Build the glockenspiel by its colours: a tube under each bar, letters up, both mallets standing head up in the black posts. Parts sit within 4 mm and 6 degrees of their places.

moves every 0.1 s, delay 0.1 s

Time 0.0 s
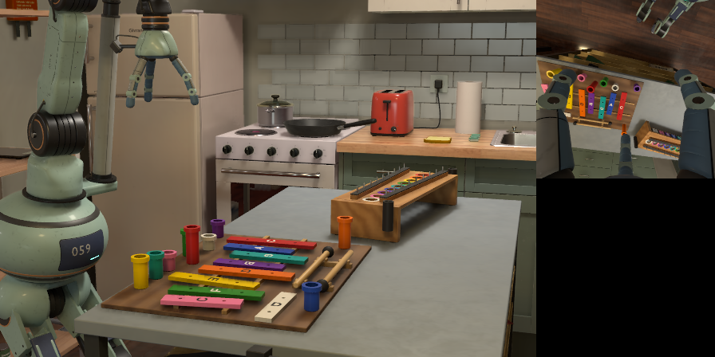C510 R435529684500600500559500581142t500418647i571541647m429541647e376467746

hold
B503502503
B511508512
B521516523
B530523534
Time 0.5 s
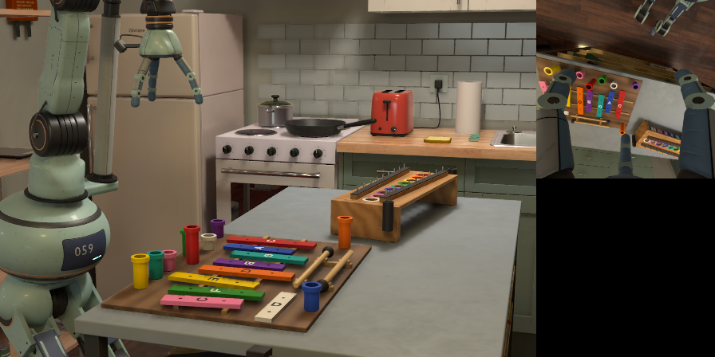C510 R443528687501600500556500583142t500418647i571541647m429541647e382467747

B538529542
B542533546
B543534548
B543534548
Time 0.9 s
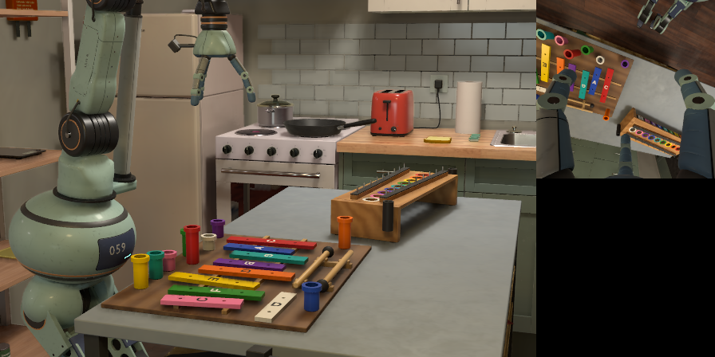C510 R475529699500600500545500589142t500418647i571541647m429541647e406467751

B539531545
B533526538
B525519528
B515511517
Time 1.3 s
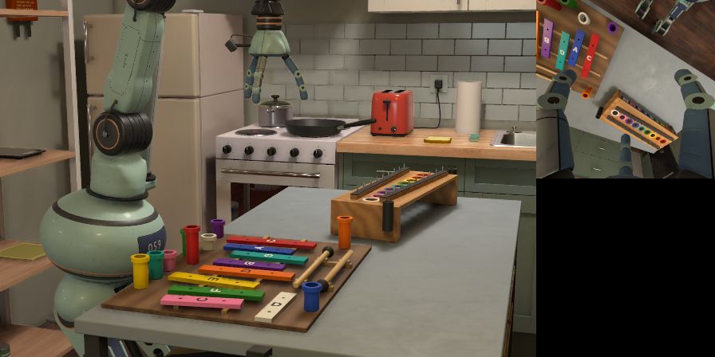C510 R501529714500600500534500594142t500418647i571541647m429541647e425467757

hold
hold
B500500500
hold
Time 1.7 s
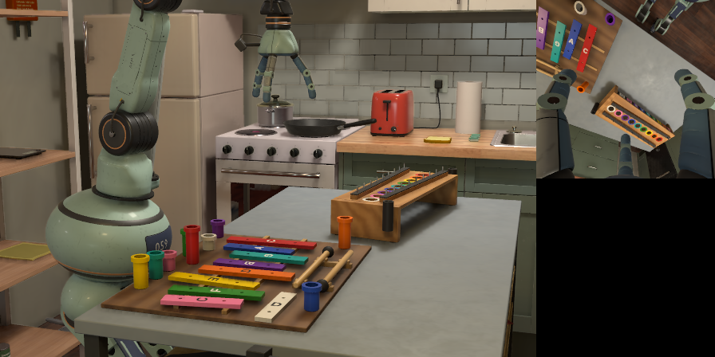C510 R501529715500600500533500594142t500418647i571541647m429541647e427467758

hold
hold
hold
hold
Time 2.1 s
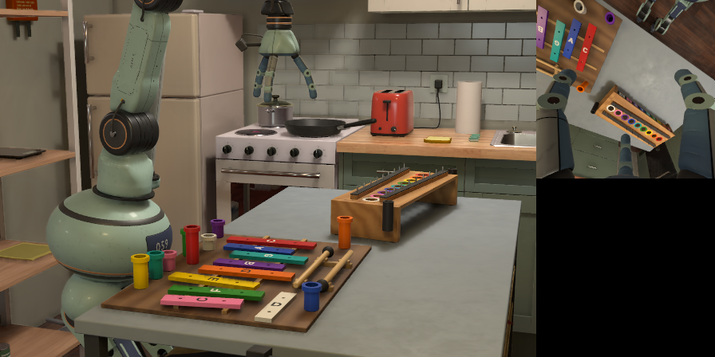C510 R502529715500600500533500594142t500418647i571541647m429541647e427467758

R509505503499496501500t500501500i499500500m501500500
R518510506498491501500t500506502i492496503m508496503
R528516508497487501500t500502500i499499500m501499500
R535519510497484500500t500507502i491494503m509494503
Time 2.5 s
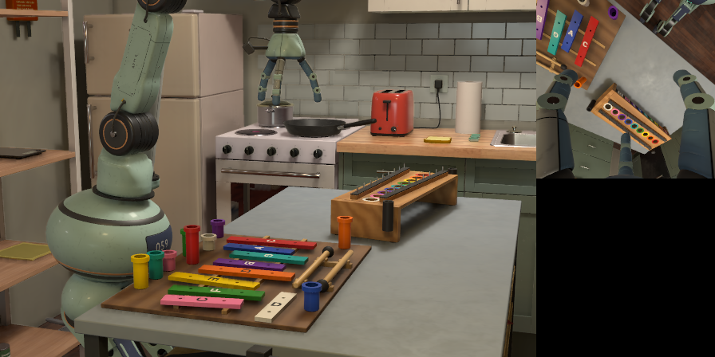C510 R509533717499600497521503598139t500422648i567539648m433539648e432469756

R538521511496482500500t500498499i503501499m497501499
R538521511496482500500t500498499
R537521511496482500500
R537521511496482499500
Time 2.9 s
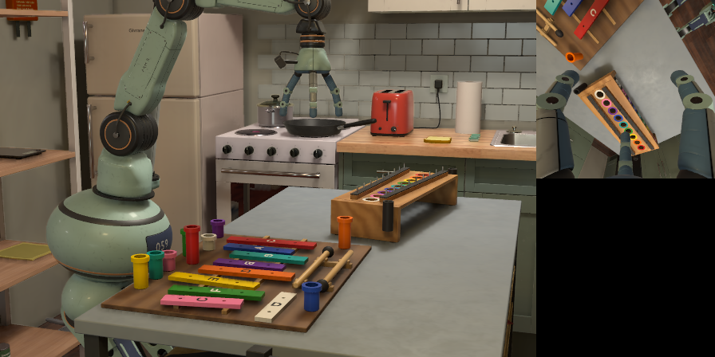C510 R526542722499600491494509599142t500421647i569539648m431539648e445474754

R538521512496482498500i500501499m500501499
R539521512497482498500
R537521511497482499500i500500499m500500499
R537522510496482498500
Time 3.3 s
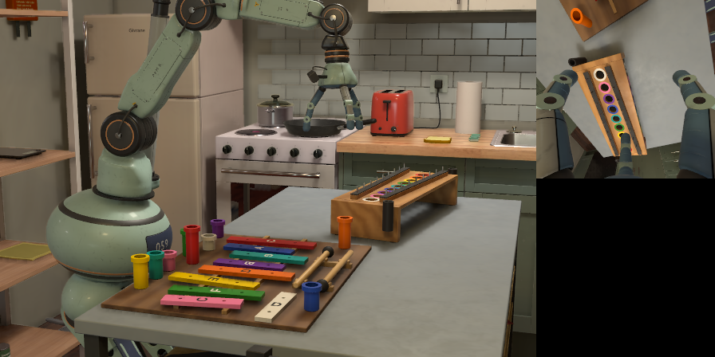C510 R542551726504599487468514594142t500420647i568540647m432540647e457481755

R538522511496481498500
R537521511497482497500
R538521511497482497500
R538521511497482497500
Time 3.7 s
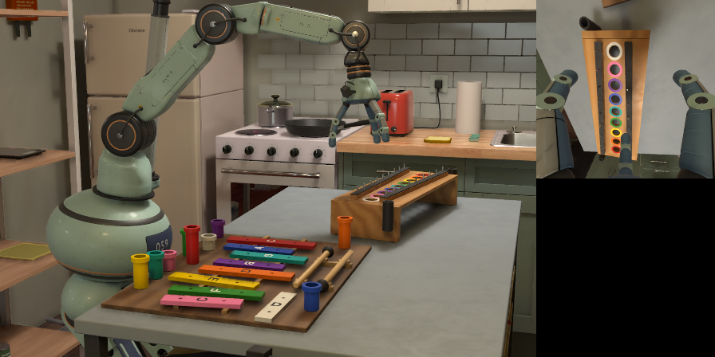C510 R559560731510598483443520580142t500420647i569540646m431540646e468490756

R537521511497482497500
R536521510497482496500
R538522511497481496500
R536521510498482496500
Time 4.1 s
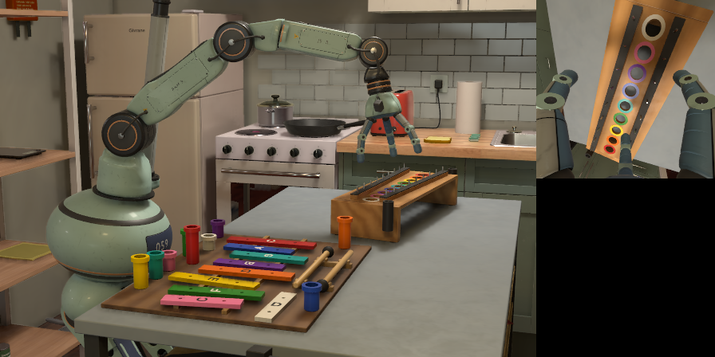C510 R576569735519597483425525561142t500420647i569540646m431540646e478502757

R529517508499486497500
R520510505499490497500
R510505503
R503501501
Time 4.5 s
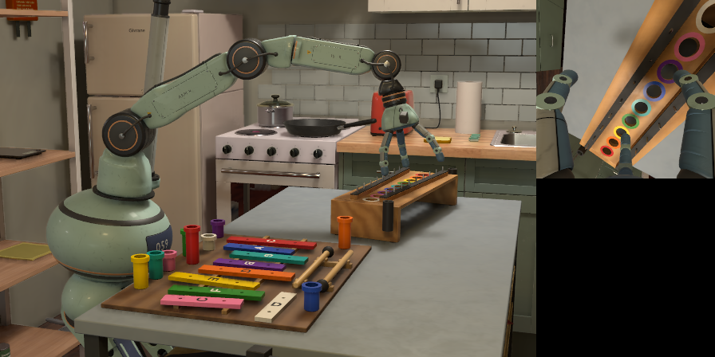C510 R585574738525596485417529548142t500420647i569540646m431540646e484510757

hold
R500500499500500500500
hold
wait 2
R499509500
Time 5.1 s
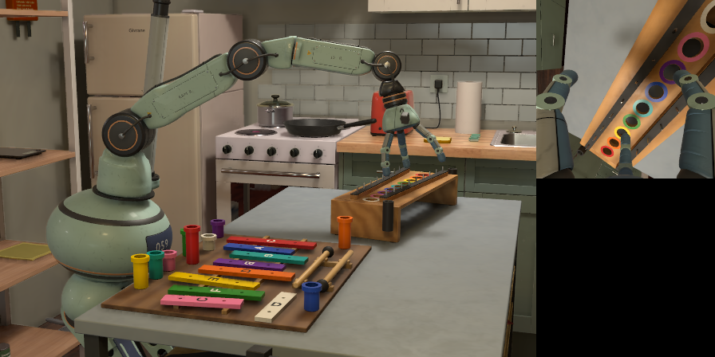C510 R585574738525596485417529548142t500420647i569540646m431540646e484510757

R499517500
R499519499501500500500
R500518499
R500516500
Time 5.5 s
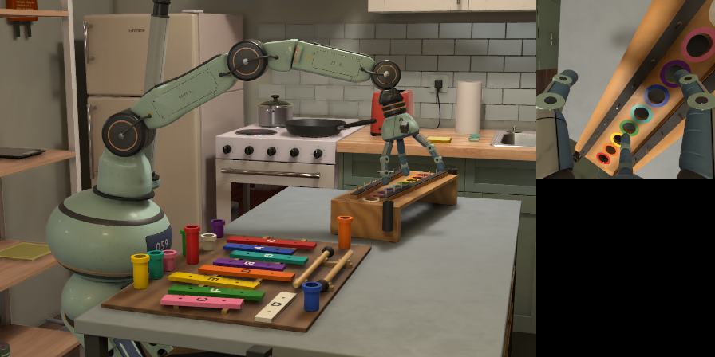C510 R585582738525596486417529548142t500420647i569540646m431540646e484511757

R500513500
R500510500
R500509500
R500506500
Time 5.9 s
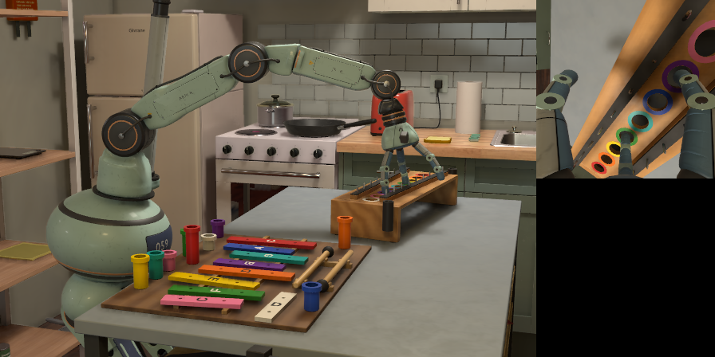C510 R585587738525596486417529548142t500420647i569540646m431540646e485512757

hold
hold
hold
R498500501
R495500502
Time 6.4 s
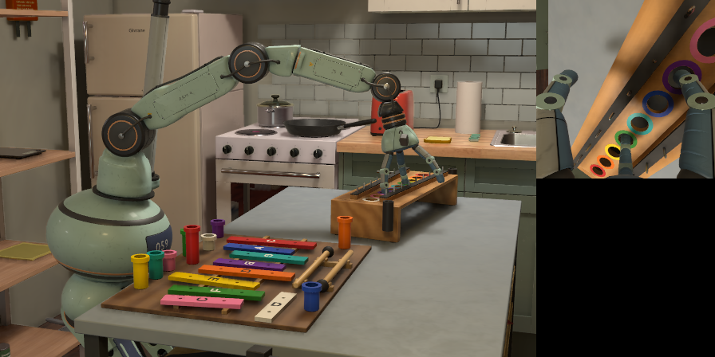C510 R585587738525596486417529548142t500420647i569540646m431540646e485511757

R491500503501499502500
R487501504502499503500
R482502505502500504500
R476502508503500505500i502505499m500505500
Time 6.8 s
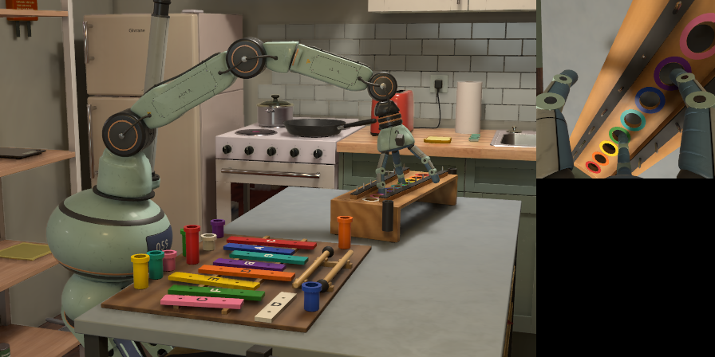C510 R581587739522597488416526548138t500420647i567532648m430532647e482507757

R470504510503500506500i505508498m500507499
R467503511503500506500i505509498m499510499
R465503512503499506500i505510497m499512498
R464503512503499506500i505511497m499514498
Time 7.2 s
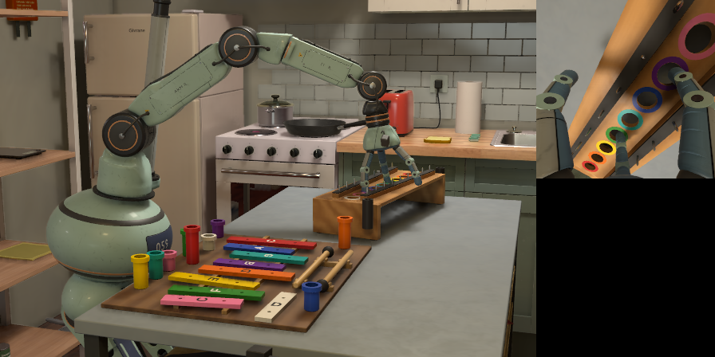C510 R568588743516598492415518549139t500420647i569533648m429529647e477499758

R463504512i504511497m500515498
R464502512i502510497m500514497
R463502512m499514497
R464500512i502507497m500514497
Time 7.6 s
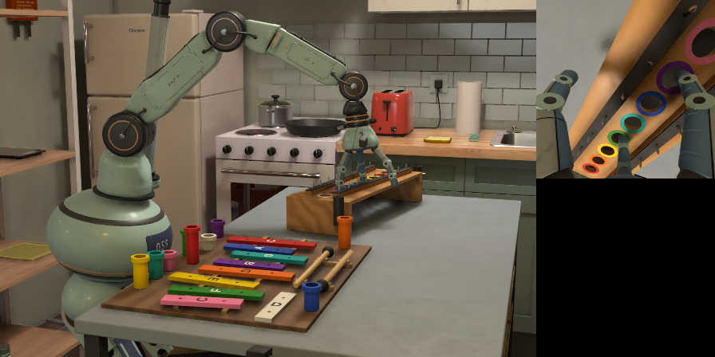C510 R554588748513599493415515550142t500420647i569540647m430535647e468490759

R463501512m500515497
R466500511i502503499m500513497
R468501511i503503499m500513497
R471502510i503503499
